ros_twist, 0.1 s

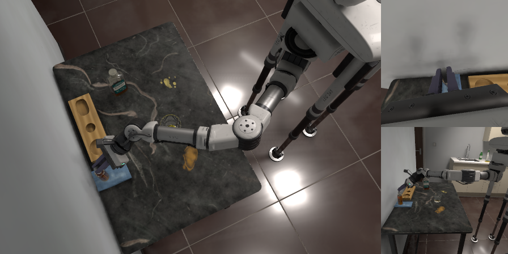R 1034 -73 897, 80 0 -60, 0 -100 -1, 12. Base. Camera 926 329 2102, -20 -27 -94, -84 55 2

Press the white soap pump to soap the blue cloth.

twist: {linear: {x: -0.008, y: 0.005, z: 0.022}, angular: {x: 0.00, y: 0.00, z: 0.00}}
gripper: {position: 0.001}
cmd_vel: {linear: {x: 0.000, y: 0.000}, angular: {z: 0.00}}
